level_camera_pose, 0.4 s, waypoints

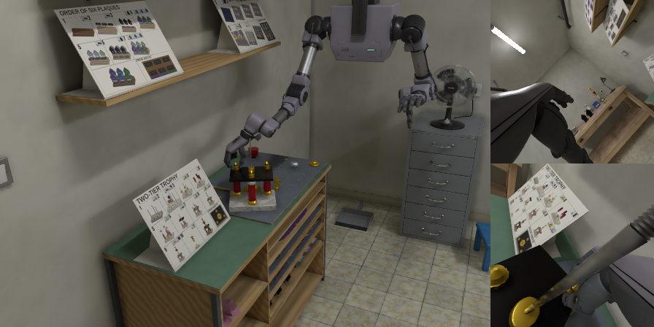R -75 795 1895, 1 100 -1, -97 1 -22, 20, tips 15 30 124, 22 65 125, 5 65 125, -11 40 63, -27 38 57. L 618 548 1736, -31 65 -69, 48 73 48, 96, tips 15 12 123, 26 -105 124, 5 -106 125, -16 -106 122, -40 -102 103. Base. Camera 975, -2 38 92, 100 4 0
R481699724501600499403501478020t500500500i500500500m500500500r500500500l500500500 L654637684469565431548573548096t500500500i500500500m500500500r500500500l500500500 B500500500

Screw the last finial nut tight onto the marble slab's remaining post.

R481699724501600501423501436022i500501500m500501500r500500501l500500501
